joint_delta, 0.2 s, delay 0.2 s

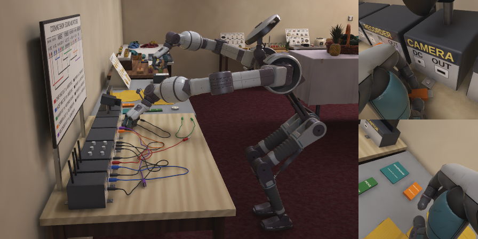R joints 144 69 -94 100 -89 65 -169, 779 -384 227, 0 -1 -100, 93 37 0, 4, tips 24 41 134, 26 76 136, 8 54 93. L joints 129 36 -107 80 52 -68 119, 987 240 -1, 29 -20 -94, -57 -82 0, 8, tips 24 -37 133, 27 -76 135, 9 -54 93. Torso joints 290. Base. Camera 878 2300 702, -8 -95 -30, -100 9 0

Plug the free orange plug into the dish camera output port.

R500499500499500500500501t500500500i500500500m500500499 L499499499499498501500492t502484493i503516491m500501496 B500500500
